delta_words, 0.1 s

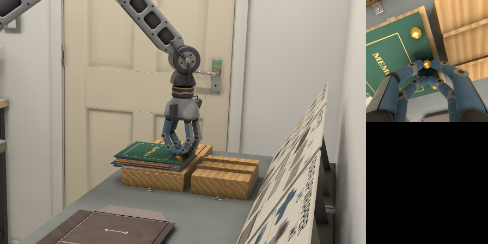R 8 394 1485, 0 100 0, 84 0 -54, 12, tips 19 -13 146, 18 15 147, -18 6 144, -18 -6 144. Camera 1304, 1 21 98, 100 -4 0

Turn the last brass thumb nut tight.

R left 6 away 6 cw 30 close 12t500511495i500484494m500492497r500507497
